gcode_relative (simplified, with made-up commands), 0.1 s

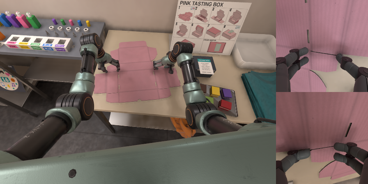R 637 -225 8, 34 24 -91, -7 97 23, 45, tips 0 -31 129, 12 30 130, -12 30 130. L 643 90 26, 7 -24 -97, 4 97 -23, 60, tips 0 40 145, 12 -38 147, -12 -37 146. Base. Camera 119 -9 644, 49 -6 -87, -13 -99 0

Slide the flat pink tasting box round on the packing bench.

T1 G91 G1 X-10.1 Y-0.7 Z0.1 A0.1 B1.2 C-1.1 S46.3
T2 G91 G1 X-3.8 Y-0.2 Z0.0 A0.1 B0.1 C-0.8 S60.8
T2 M100 (thumb) 0.0 -1.1 0.0
